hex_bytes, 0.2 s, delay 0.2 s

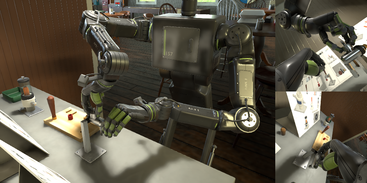R -157 379 651, -1 100 0, -76 -1 65, 21, tips 14 31 124, 24 65 125, 6 69 125, -10 43 56, -22 41 51. L -102 393 560, -68 51 -53, 40 86 31, 0, tips 15 -41 124, 21 -51 125, 4 -50 125, -12 -51 122, -28 -53 109. Base. Camera 1393, -1 42 91, 100 2 0

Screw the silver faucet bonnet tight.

8048068018038018C4EEB800800800800800800800800800800800800800800800800800800800800800FFF800800800800800800800800800800800800800800800800800800
